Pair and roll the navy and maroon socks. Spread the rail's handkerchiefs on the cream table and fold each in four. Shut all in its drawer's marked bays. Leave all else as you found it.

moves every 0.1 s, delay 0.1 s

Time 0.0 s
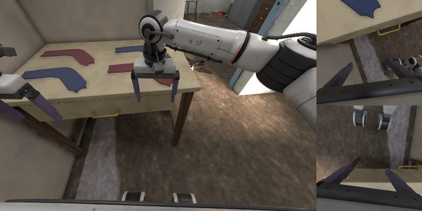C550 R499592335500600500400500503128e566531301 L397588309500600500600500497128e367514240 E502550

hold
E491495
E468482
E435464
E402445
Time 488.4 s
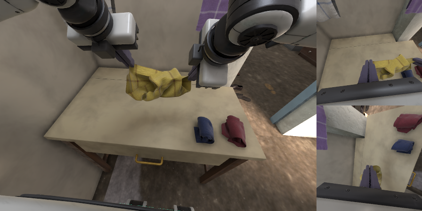C549 R530559334500578562491562422002e603516280 L479550341512579561599493489002e398518294 E506549

hold
hold
hold
hold
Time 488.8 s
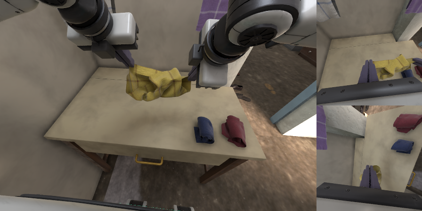C549 R530559334500579562491562422002e603516281 L479550341512579561599493489002e398518294 E506549

hold
hold
hold
R499493502501499501500 L502509501500501498500
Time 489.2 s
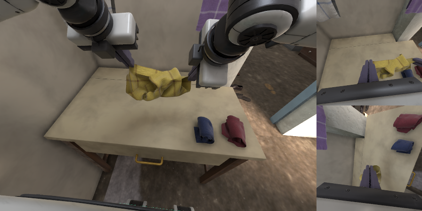C549 R530559334500579562491562422002e603516281 L479550341512579561599493489002e398518294 E506549

R498486504502497503500 L504518502500502496500
R497481505502496504500 L506523502500503494500
R496479505503496505500 L508525502501503493500
R494476506504495506500 L509525503501503492500
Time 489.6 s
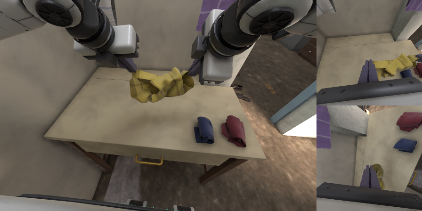C549 R529554335495577563492563423002e605516279 L481557341518578560598488486002e396523293 E506549

R492475507504495506500 L511524503500504492500
R490474507505494506500 L513521502500504492500
R489474507506494506500 L513519502500503491500
R488475506506494507500 L514516501500503491500
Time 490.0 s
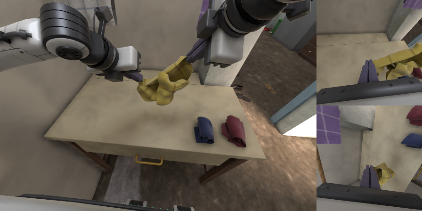C549 R526543338483572567492567426002e608515277 L486568342530575559595476481002e392531292 E506549

R485476506506493506500 L514513501500503492500
R486479506506494505500e501497498 L512510500500502494500
R488482505505496505500 L509508500500501495500
R494487503503498503500 L504506500
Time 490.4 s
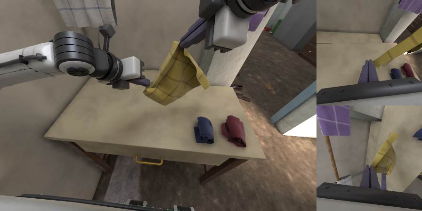C549 R519533341470564571493572431002e608515276 L492573343542570558590464477002e390537290 E506549

R499493501502499501500
hold
hold
hold
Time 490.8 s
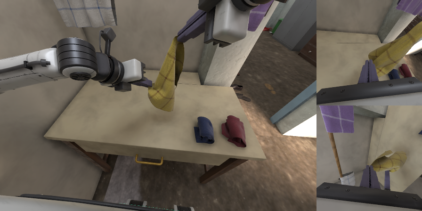C549 R518531341467562571493574433002e608514276 L493573343545568558589462477002e390539290 E506549

hold
hold
hold
hold
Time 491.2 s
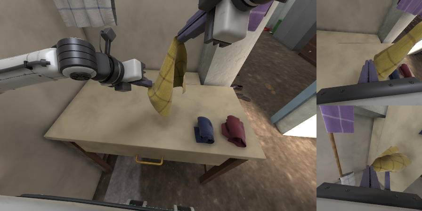C549 R518531341467562572493574433002e609515276 L493573343545568558589462477002e390539290 E506549

hold
hold
hold
hold
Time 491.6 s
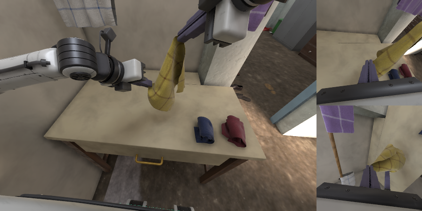C549 R518531341467562572493574433002e609515276 L493573343545568558589462477002e390539290 E506549

hold
R500499500
hold
hold
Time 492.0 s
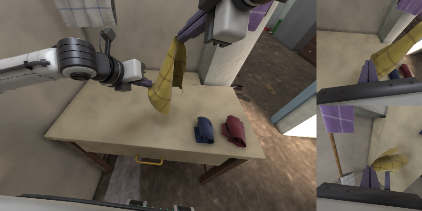C549 R518531341467562572493574433002e608515276 L493573343545568558589462477002e390539290 E506549

hold
hold
hold
hold
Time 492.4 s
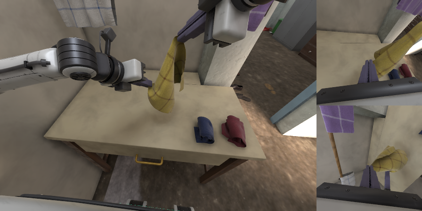C549 R518531341467562572493574433002e608515276 L493574343545568558589462477002e390539290 E506549

hold
hold
hold
hold
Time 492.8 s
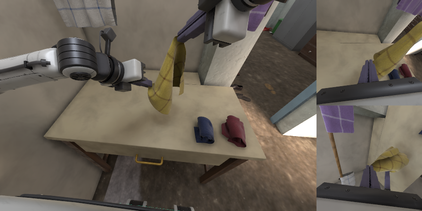C549 R518531341467562572493574433002e608515276 L493574343544568558589462477002e390539290 E506549

hold
hold
hold
hold
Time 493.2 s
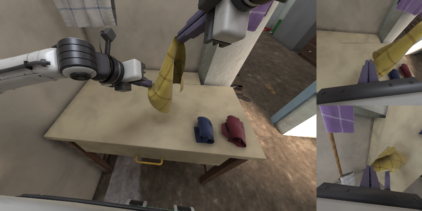C549 R518531341467562572493574433002e608515276 L493574343544568558589462477002e390539290 E506549

hold
hold
hold
hold
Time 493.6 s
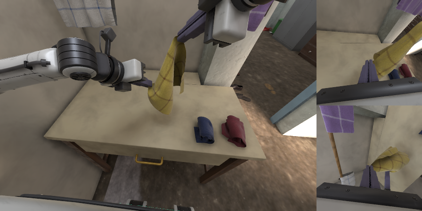C549 R518531341467562572493574433002e608515276 L493574343544568558589462477002e390539290 E506549

hold
hold
hold
hold
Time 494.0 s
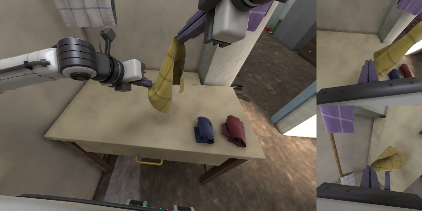C549 R518531341467562572493574433002e608515276 L493574343544568558589462477002e390539290 E506549

hold
hold
hold
hold
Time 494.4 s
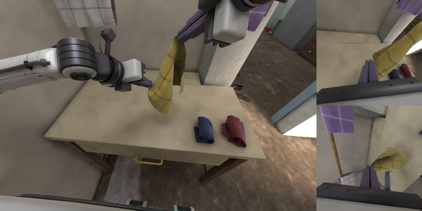C549 R518531341467562572493574433002e608515276 L493574343544568558589462477002e390539290 E506549

hold
hold
hold
hold
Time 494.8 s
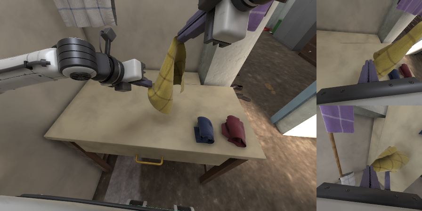C549 R518531341467562572493574433002e608515276 L493574343544568558589462477002e390539290 E506549

hold
hold
hold
hold
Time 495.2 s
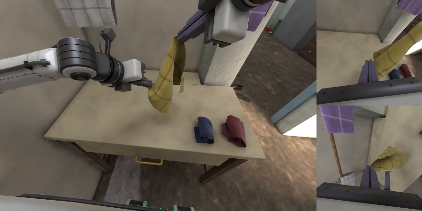C549 R518531341467562572493574433002e608515276 L493574343544568558589462477002e390539290 E506549

hold
hold
R503506498499502500500 L495497499499499504500e504489503
R506514496498504498500 L491491498499498507500e506485505
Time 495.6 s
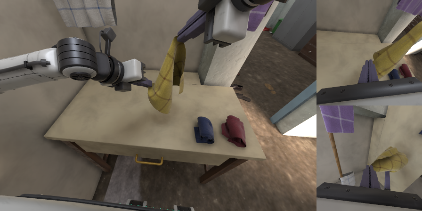C549 R518531341467562572493574433002e608515276 L493574343544568558589462477002e390539290 E506549

R509520494497505496500 L490485497500497508500e506484505
R511523492496506495500 L488481495500497508500
R513524488495507494500 L486478493499497509500
R514525486494507494500 L486476492499497509500
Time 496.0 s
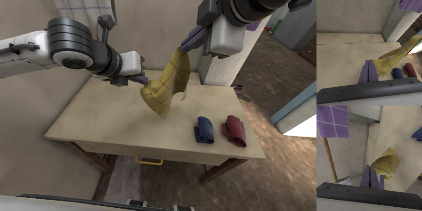C549 R522538339476566571492572431002e608515276 L489568341535573559594472480002e392532292 E506549

R512526485493506494500 L486477491499497509500
R510526485493506493500 L487479491499497509500
R507525485493506494500 L489482491498497508500
R505522485494505495500 L491485490498497507500
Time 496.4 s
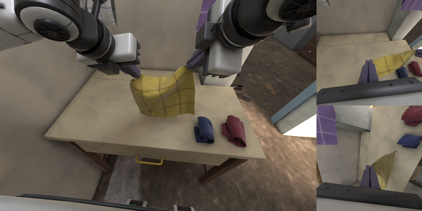C549 R527549333489574566491566425002e607515278 L483558338522577559598484485002e395523293 E506549

R503520487494504496500 L492488491498498506500
R501516490495503496500 L494491492498498505500
R500509494 L497495496499499503500
hold
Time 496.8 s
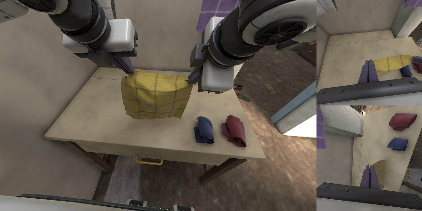C549 R528558327499580560490560420002e603515280 L479552333512581557599493489002e398518294 E506549

R501500500499500500500 L500500500500500501500
hold
hold
hold
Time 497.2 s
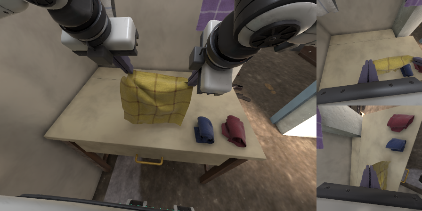C549 R528559326499581559490559420002e603515281 L479552333511581557599495489002e399517294 E506549

hold
hold
hold
hold
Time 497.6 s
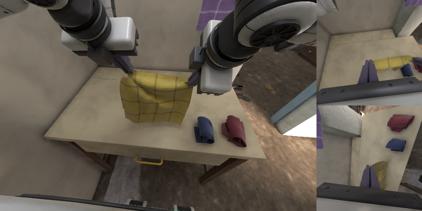C549 R528559326499581559490559420002e603515281 L479552333511581557599494489002e399517294 E506549

hold
hold
hold
hold
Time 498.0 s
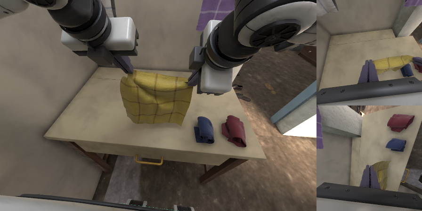C549 R528559326499581559490559420002e603515281 L479552333511581557599494489002e399517294 E506549

hold
hold
hold
hold
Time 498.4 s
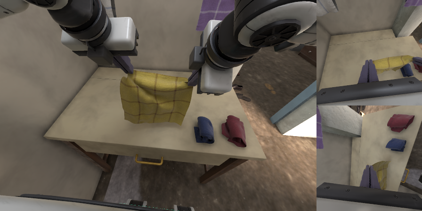C549 R528559326499581559490559420002e603515281 L479552333511581557599494489002e399517294 E506549

hold
hold
hold
hold
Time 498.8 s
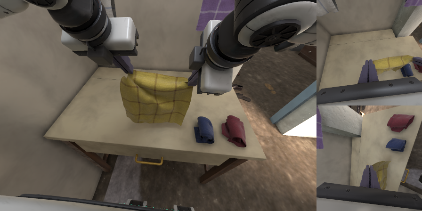C549 R528559326499581559490559420002e603515281 L479552333511581557599494489002e399517294 E506549

hold
hold
hold
hold
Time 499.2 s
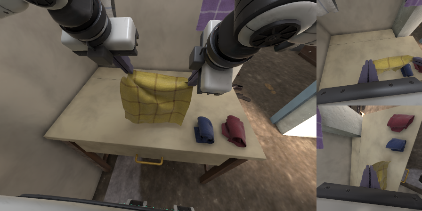C549 R528559326499581559490559420002e603515281 L479552333511581557599494489002e399517294 E506549

R500500498 L500500498
R499501490498500500500 L499502491498500500500
R498501482496500501500 L499503483496500500500
R498502478495500501500e500494498 L499504479495500500500
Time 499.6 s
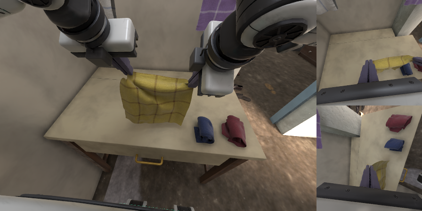C549 R528559324499582557490557418002e603515281 L479552330511582556599494489002e399517294 E506549

R499504477495500500500 L498506479494500500500
R498505478494500500500 L498508480494500500500
R498506480493500501500 L499510482493500500500
R499507484493500501500 L499511485493501501500
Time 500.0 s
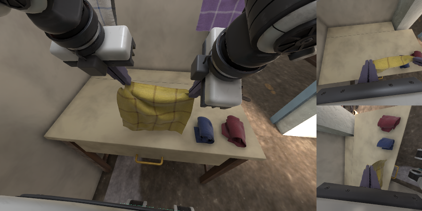C549 R527561314498586551490550414002e603514280 L478555322511586549599493489002e398517294 E506549

R499509487493500500500 L499513488493501501500
R499511493493500500500 L500515494493500500500
R500513498493500501500 L500518499494500500500e498506500
R501517504495500501500 L501521504495501501500
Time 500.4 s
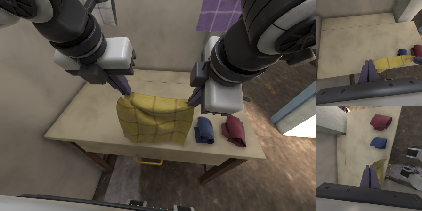C549 R527565309498591541489541409002e603515281 L478561317511591539599492489002e398519294 E506549

R501521508496500500500 L501523507496500501500
R501521511497500500500 L501522510497500500500
R501519512497500501500 L501520513497500500500
R502517515497500500500 L502518516498500501500
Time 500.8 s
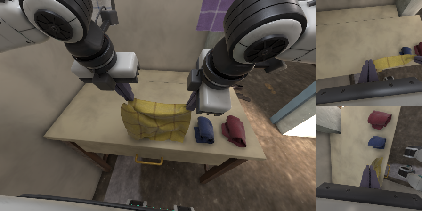C549 R527574313497593536489535407002e603521282 L478571321510594534599493489002e398523295 E506549

R502517518497500500500 L502518519498500501500
R502518520497500501500 L502518521497501501500
R502517521498500501500 L503516522497501501500
R503517521498500500500 L503517521498500501500
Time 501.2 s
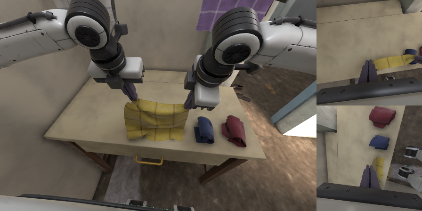C549 R528581321496595531489530405002e604526283 L479579329509595529599494489002e400528297 E506549

R503518521497500500500 L502518521498500501500
R501518520497500501500 L502518521498500501500
R502519518497500501500e496508503 L502518520498500501500
R502519518497500500500e494507504 L502519519498500500500
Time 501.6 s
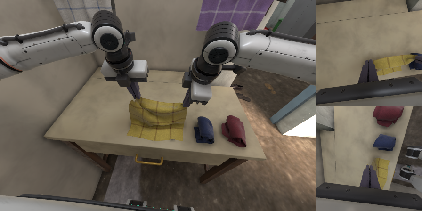C549 R529589330496596526489525404002e602531284 L480587339507597525599495489002e404532299 E506549

R502519518497500500500e494509504 L502519519498500500500
R501520518496500501500e494509504 L501519519497500501500
R502519517496500501500 L502518519497500501500
R502518517497500500500 L502519518498500501500
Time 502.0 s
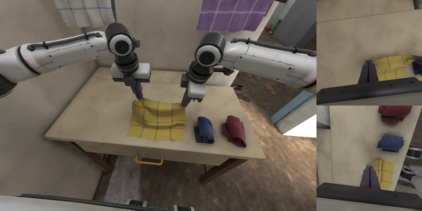C549 R530598338495598520489519403002e599534286 L481595347507598520599496489002e408536302 E506549

R502517516497500500500 L502518518498500501500
R502517516497500500500 L502518517498500500500
R501517516497500500500 L502518517498500501500e514503505
R501516516497500500500 L502517517498500501500
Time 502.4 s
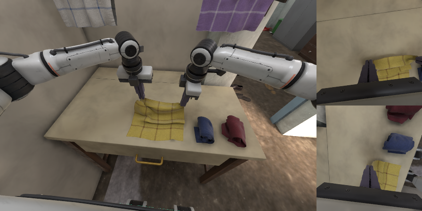C549 R531606345495599515489514402002e594538288 L482604355506598516599496489002e414539304 E506549

R502515515498500500500 L502515517498500501500
R502514515498500500500 L502516516498500502500
R502513515498500500500 L502515516498500502500
R501513514498500500500 L502515515498500501500
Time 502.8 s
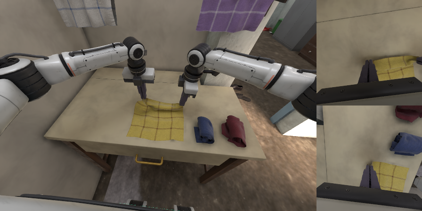C549 R532613352495599510489509401002e588542291 L483611362503599512599498489002e422541306 E506549

R501512513498500500500 L501514514498500501500
R501512512498500500500 L501514512498500501500
R501511511498500499500 L501513511498500501500
R501511510498500499500 L501512511498500501500
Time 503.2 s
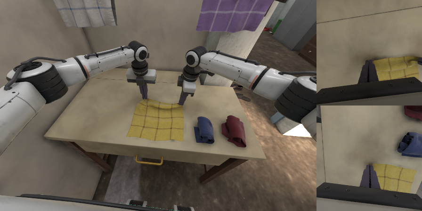C549 R532618357495600506489506401002e581544293 L484617368502600509599499489002e431544307 E506549

R501510509497500499500 L501512509498500501500
R501509509497500499500 L502511508497500501500
R500508507498500499500 L501510507
R500505503 L500506504499500500500
